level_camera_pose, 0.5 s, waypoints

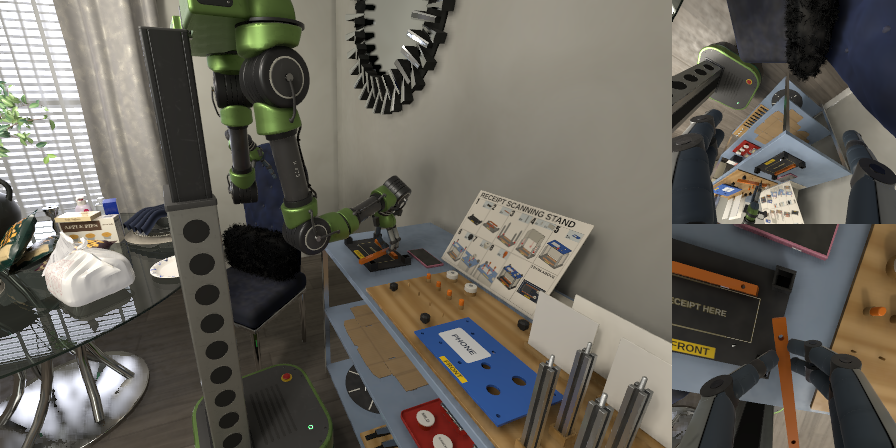R 178 489 1080, 16 99 3, 63 -8 -78, 8, tips 0 -13 144, 12 11 146, -12 12 146. L -351 329 1544, 28 94 -18, 56 0 83, 126, tips 0 75 145, 12 -74 147, -12 -74 147. Base. Camera 582, -1 34 94, 100 2 0
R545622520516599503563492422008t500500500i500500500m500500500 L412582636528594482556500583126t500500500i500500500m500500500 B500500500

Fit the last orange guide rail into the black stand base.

R532622546510599513598492483000t500522489i500479490m500479490 L412582636528594481556500583126 B500501500
